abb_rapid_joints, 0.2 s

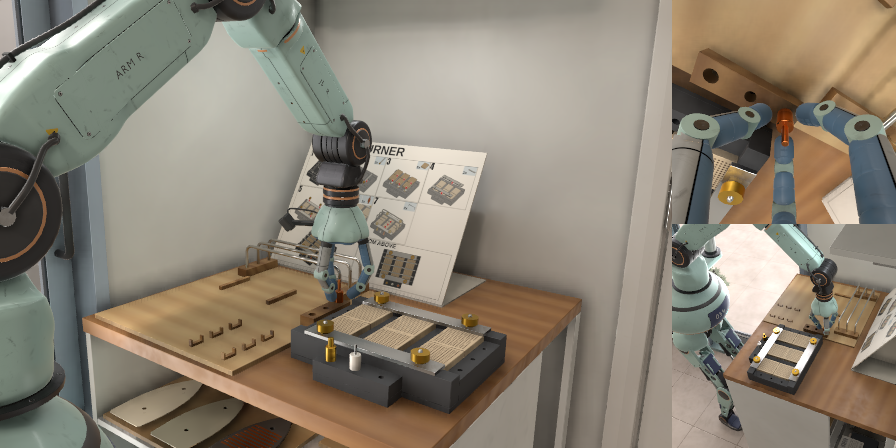R joints -2 41 87 0 46 0, 553 21 48, 0 0 -100, 100 3 0, 25, tips 0 -20 146, 18 10 147, -18 10 146. Torso joints 291. Base. Camera -246 -577 405, 77 59 -24, 61 -79 2
MoveAbsJ [-2.0,40.6,87.0,-0.1,45.7,0.1], vmax, fine, tool0;
g_MoveTo 24.8;
Set_thumb [0.0,-20.3,146.5];
Set_index [17.5,10.1,146.7];
Set_middle [-17.9,10.4,146.4];
Set_torso [291.4];
Set_base [0.0,0.0,0.0];

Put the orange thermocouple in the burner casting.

g_MoveTo 15.8;
Set_thumb [0.0,-15.3,146.5];
Set_index [12.5,7.1,146.7];
Set_middle [-13.9,8.4,146.3];
Set_base [0.1,0.0,0.0];
